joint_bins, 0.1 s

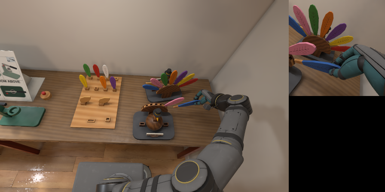R joints 86 45 48 72 8 59 -48, 441 -346 211, 4 28 -96, 100 -3 3, 2, tips 12 31 105, 17 45 106, 4 46 106. Torso joints 575. Base. Camera 108 -62 770, 53 -5 -85, 1 -100 6

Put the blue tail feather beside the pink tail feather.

130 126 129 136 129 122 127 0 128 128 128 128 128 128 128 128 128 128 128 128 128
